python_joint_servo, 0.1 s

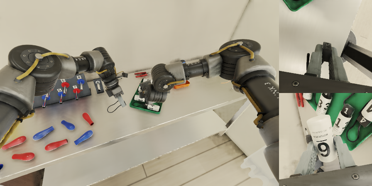R joints 95 22 -110 108 -58 -50 64, 639 -127 141, 76 7 -65, -62 -22 -75, 34. L joints 98 -5 -127 52 -52 52 -92, 595 -2 113, -27 -30 -91, -90 -27 36, 13. Torso joints 773. Camera 132 -14 624, 72 -12 -69, -17 -99 0
right.servo_j([1.656, 0.384, -1.926, 1.880, -1.014, -0.866, 1.113])
right.gripper.move(0.034)
left.servo_j([1.716, -0.092, -2.220, 0.901, -0.900, 0.900, -1.606])
left.gripper.move(0.013)
torso.move(0.773)

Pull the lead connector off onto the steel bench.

right.servo_j([1.660, 0.377, -1.882, 1.772, -1.092, -0.696, 1.194])
right.gripper.move(0.000)
left.servo_j([1.729, -0.110, -2.240, 0.937, -0.917, 0.797, -1.587])
left.gripper.move(0.000)
